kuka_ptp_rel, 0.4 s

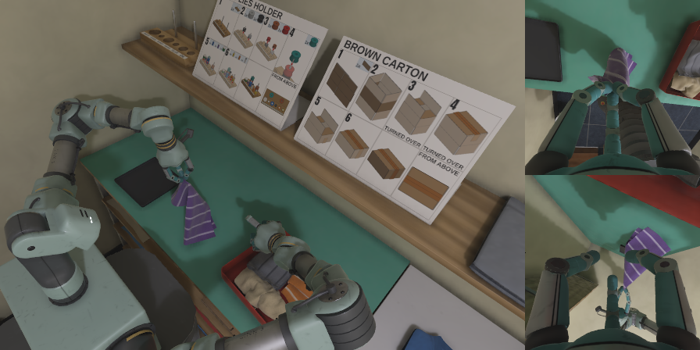R joints 120 32 -141 114 65 8 -58, 516 -23 174, 28 78 -56, -94 33 0, 43, tips 0 -30 147, 26 15 147, -26 15 147. L joints 110 55 -88 120 -117 113 -20, 442 249 244, 20 -5 -98, 64 -75 17, 0, tips 0 7 148, 6 -4 149, -9 -5 149. Torso joints 294. Base. Camera 47 -437 1043, 53 46 -71, 70 -71 6

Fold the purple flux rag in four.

R: PTP_REL {A1 -0.01, A2 0.01, A3 0.06, A4 0.03, A5 0.04, A6 -0.08, A7 -0.01}
R: GRIP(43.1)
L: PTP_REL {A1 3.64, A2 -5.78, A3 2.07, A4 -8.09, A5 2.89, A6 6.14, A7 10.17}
L: GRIP(42.8)
